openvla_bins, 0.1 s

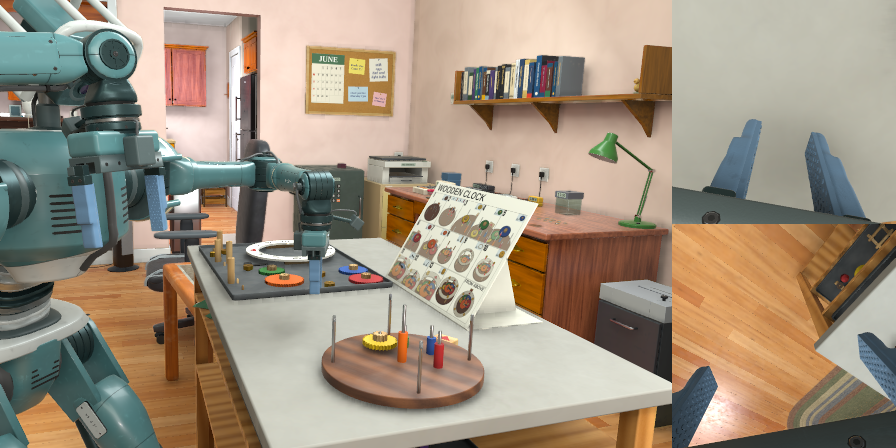R -261 7 733, 9 99 13, 36 -16 92, 110. L -42 128 1226, -1 98 17, -6 17 -98, 36. Base. Camera 424, 3 -98 -17

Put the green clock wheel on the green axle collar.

128 128 128 128 128 128 255 121 125 145 128 127 128 83 128 128 128
